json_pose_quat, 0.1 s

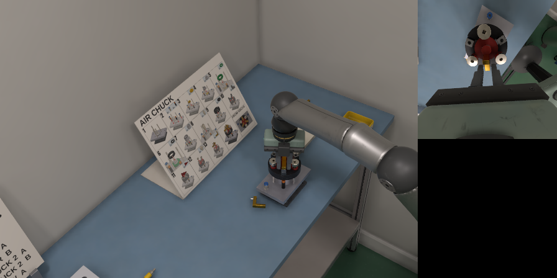R 598 172 156, -1 1 -100, -63 -77 0, 18. Base. Camera -197 790 1256, 64 -31 -70, -51 -85 -9
{"arm": {"position": [0.598, 0.172, 0.156], "rotation": [0.005, -0.942, 0.336, 0.009], "gripper": 0.018}, "base": [0.000, 0.000, 0.000]}

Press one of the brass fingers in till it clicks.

{"arm": {"position": [0.598, 0.172, 0.164], "rotation": [0.006, -0.942, 0.336, 0.005]}}
